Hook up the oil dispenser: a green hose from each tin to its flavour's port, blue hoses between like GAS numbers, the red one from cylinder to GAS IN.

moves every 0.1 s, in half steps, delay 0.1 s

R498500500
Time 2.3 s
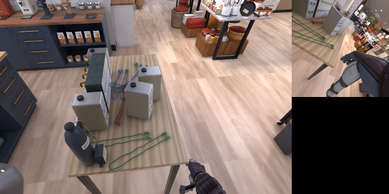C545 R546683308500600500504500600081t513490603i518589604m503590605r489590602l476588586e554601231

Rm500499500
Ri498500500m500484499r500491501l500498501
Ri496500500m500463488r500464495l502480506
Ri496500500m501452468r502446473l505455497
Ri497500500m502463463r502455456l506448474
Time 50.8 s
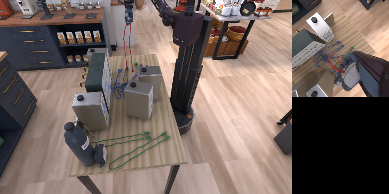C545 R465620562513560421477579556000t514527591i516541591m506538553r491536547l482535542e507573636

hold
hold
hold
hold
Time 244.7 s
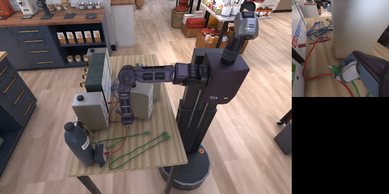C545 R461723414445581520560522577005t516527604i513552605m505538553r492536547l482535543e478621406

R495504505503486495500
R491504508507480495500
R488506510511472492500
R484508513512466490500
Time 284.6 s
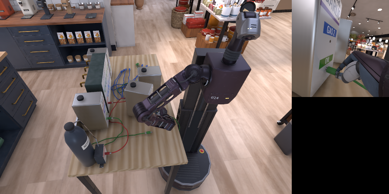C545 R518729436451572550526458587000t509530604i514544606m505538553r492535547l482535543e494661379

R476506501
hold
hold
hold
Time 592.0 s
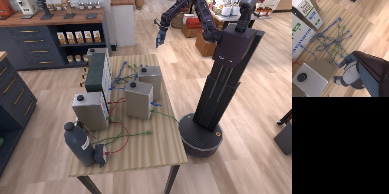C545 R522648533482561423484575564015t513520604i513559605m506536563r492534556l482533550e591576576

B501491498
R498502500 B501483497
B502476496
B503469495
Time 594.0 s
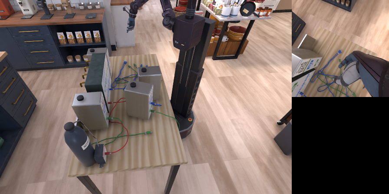C545 R457648605473561426491575565015t513520604i513559605m506536563r492534556l482533550e532576639

B502471494
B502477496
B502483497
B501490498
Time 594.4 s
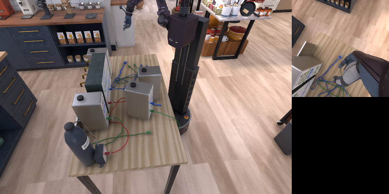C545 R449648616472561426492575565015t513520604i513559605m506536563r492534556l482533550e524576649

hold
hold
hold
Rt500499501i500502501
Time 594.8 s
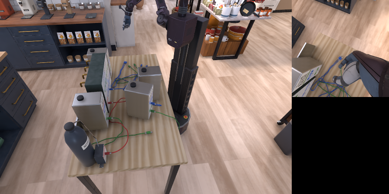C545 R448648617472561426492575565015t513520604i513559605m506536563r492534556l482533550e522576651

Rt499491502i499511502
Rt500480501i500521501
Rt500474498i500525498
Rt501478497i501520497
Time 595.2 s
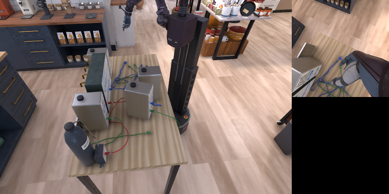C545 R448648617472561426492575565035t512508606i512574607m506536563r492534556l482533550e522576651

hold
Rt500494499
hold
hold
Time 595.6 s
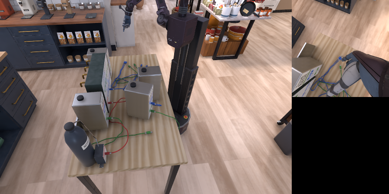C545 R448648617472561426492575565060t513490603i513589604m506536563r492534556l482533550e522576651

R501502496500498500500
R501508496500492502500
R503518493501480506500
R502530489500466508500
R504546481500452512500e486558535
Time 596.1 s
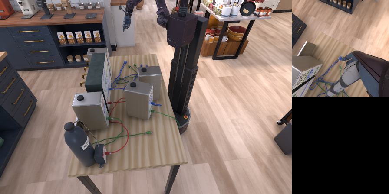C545 R448650616475561425487575565061t513490603i513589604m506536563r492534556l482533550e522578653

R503556471501440518500e481574538
R504564456505426524500e472584536
R505570440506414531500e463594530
R504570424508404539500e455598521
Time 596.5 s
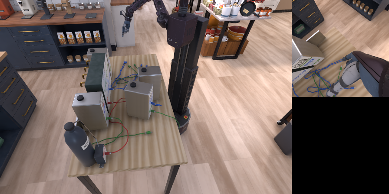C545 R450660611500560420454571553061t513490603i513589604m506536563r492534556l482533550e518592660

R503566410509398545500e445598509
R500560396511390555500e436594496
R497552387512386563500e425586480
R494540383516384570500e423572470
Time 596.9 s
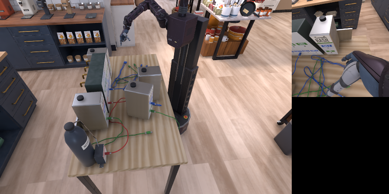C545 R451674595533570437412547506061t513490603i513589604m506536563r492534556l482533550e507611662

R492524383517386578500
R489510390517392580500
R486498397519398580500
R484490407519408578500
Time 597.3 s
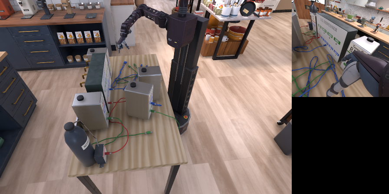C545 R449681573526593474423503436061t513490603i513589604m506536563r492534556l482533550e491622654

R484482418518420574500
R485478432515432566500e462506460
R487476445513444557500e469500467
R490480459511458545500
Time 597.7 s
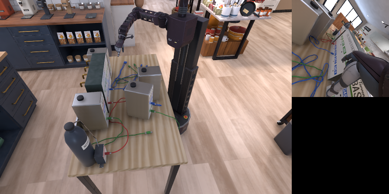C545 R444678557485598491475487404061t513490603i513589604m506536563r492534556l482533550e480625644

R495486474508474529500
R497492486505486513500
hold
R502500500500500500500
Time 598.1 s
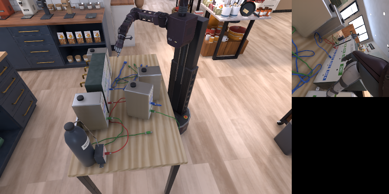C545 R441675551465593491499490401061t513490603i513589604m506536563r492534556l482533550e476625640

hold
hold
hold
hold
hold
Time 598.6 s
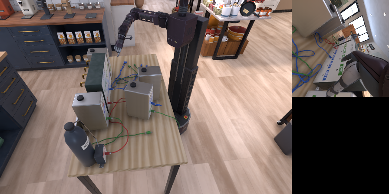C545 R441675551465593491499490401061t513490603i513589604m506536563r492534556l482533550e476625640

R502498500
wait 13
R501506494500498502500t500506501i500494501
R500514490502496502500t500510499i499488497
R497524482504492501500t500512495i500489496
R495530474504488501500t500513488i500487486
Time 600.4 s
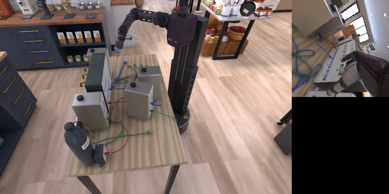C545 R441676550465593491501490400052t513495604i513583605m506536563r492534556l482533550e476625639

R492542469507486503500t500511488i501489489
R491550463507482505500t501511491i501490492
R487562456509480504500t501511496i501490498
R484572450509478506500t501509498i501490500
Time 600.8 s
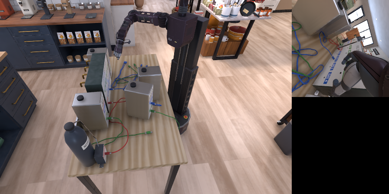C545 R439685545464593491511495401029t513510592i513567592m506536563r492534556l482533550e471628632

R484578448507480507500t500505499i500495500
R485580452505482507500t500501500i500496500
R483584456503486507500i500498500
R482584459502488508500t500501500
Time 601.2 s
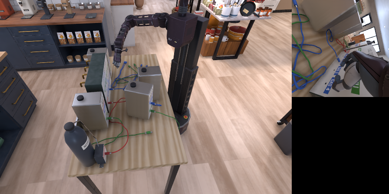C545 R435700535462592491525501403017t514518590i514559592m506536563r492534556l482533550e466635619

R480582461500494508500t500504500e495542440
R479580465498498509500t500501499i500498499e499544443
R483576473495500507500t500507498i501492497m500500498r500500498l500500499e505548450
R484566479495502505500t500501499i500498499m500500499r500500499l501500500
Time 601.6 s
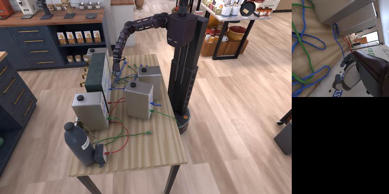C545 R431717527458590489530502405014t514520591i514557592m506536563r492534556l482533550e464644606

R487552484497504505500t501507498i501494498m500500498r500500498l500500499
R491542487497504505500t500499501i499505502m500500501r500500501l500500501
R494530491
R497520494
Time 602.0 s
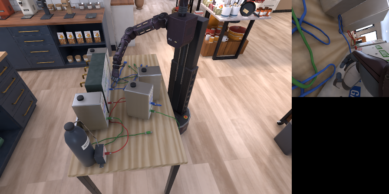C545 R428729523456589487529501404007t514525589i515552590m506536561r492534554l482533549e466654598

R499510496
hold
hold
hold
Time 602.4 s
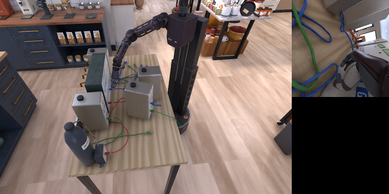C545 R427732522455588487528500404012t514522590i514557592m506536562r492534556l482533550e468657596

hold
hold
R502496500
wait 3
R505504493
R503512483
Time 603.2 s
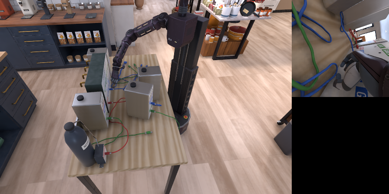C545 R427732522455588487528500404012t514522590i514557592m506536562r492534556l482533550e468657597

R503522473498500502500
R502526469
R504530477
R504530487
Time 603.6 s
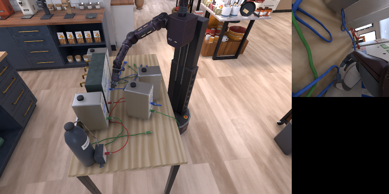C545 R427736517455588486528500404012t514522590i514557592m506536562r492534556l482533550e470661591

R501526494
R502524498
R504518499
R504512499
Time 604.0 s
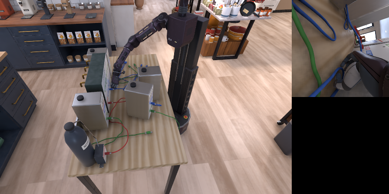C545 R427742516455588486529500404012t514522590i514557592m506536562r492534556l482533550e473666586

hold
R502504502
Rt501500500
hold
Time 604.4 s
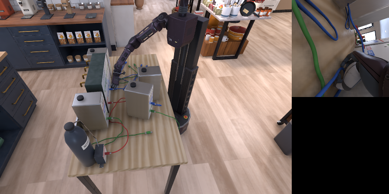C545 R427743515454588486528499404012t514522590i514557591m506536562r492534556l482533550e474668585

Rt501505501i500496501
hold
Rt501504500
Ri501495500
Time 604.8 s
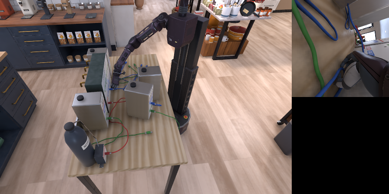C545 R427743515454588486528499404007t514526591i514555592m506536562r492534556l482533550e474668585

Ri501495500
Rt500501500
Rt500497500i501495500
hold
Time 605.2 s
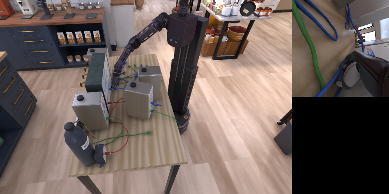C545 R427743515454588486528499404004t515527590i515551591m506536562r492534556l482533550e474668585

Ri500496501
Ri500496501
Ri500496501
Ri500496501
Ri501496500
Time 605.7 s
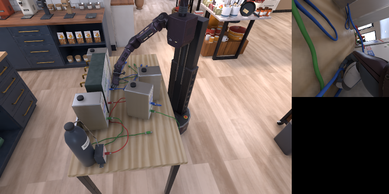C545 R427743515454588486528499404005t515524590i516546591m506536562r492534556l482533550e474668585

Ri501496500
hold
Ri500497500
Ri500497500
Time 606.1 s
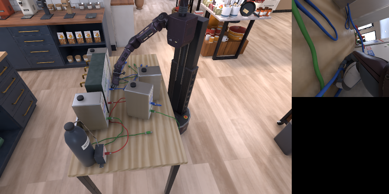C545 R427743515454588486528499404003t515524590i517542590m506536562r492534556l482533550e474668585

Rt500502500i500499500l500500499
Rt500505499i500497499m500500498r500500498l500500498
R503504504t501506498i501497498m500500497l501500498
Ri501496498r500500497l501500498
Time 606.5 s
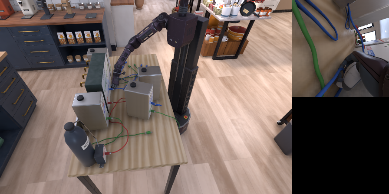C545 R427743515454588486528499404000t514527589i517540590m506536562r492534555l482533549e474668585

R502494502t501505499i501496498m500500497l501501498
R502486502m500500497r500500498l501500498
R502480500t500505500i500497499r500500498l500500498
R502484500i501496498m500500497r500500498l500500498
